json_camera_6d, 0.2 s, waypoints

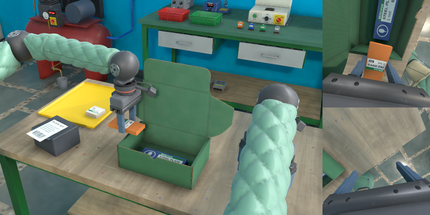R 246 173 817, -1 87 49, 65 38 -66, 110. L -112 56 1100, -1 87 49, -47 43 -77, 53. Base. Camera 707, 1 -87 -49
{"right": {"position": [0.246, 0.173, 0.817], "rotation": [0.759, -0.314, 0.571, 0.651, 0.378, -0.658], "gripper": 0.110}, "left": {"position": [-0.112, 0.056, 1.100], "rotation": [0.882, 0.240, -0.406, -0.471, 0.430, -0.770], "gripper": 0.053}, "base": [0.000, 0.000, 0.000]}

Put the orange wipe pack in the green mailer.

{"right": {"position": [0.245, 0.173, 0.817], "rotation": [0.759, -0.316, 0.570, 0.652, 0.377, -0.658], "gripper": 0.110}, "left": {"position": [-0.050, 0.073, 1.073], "rotation": [0.894, 0.219, -0.391, -0.448, 0.435, -0.781], "gripper": 0.049}, "base": [0.000, 0.000, 0.000]}
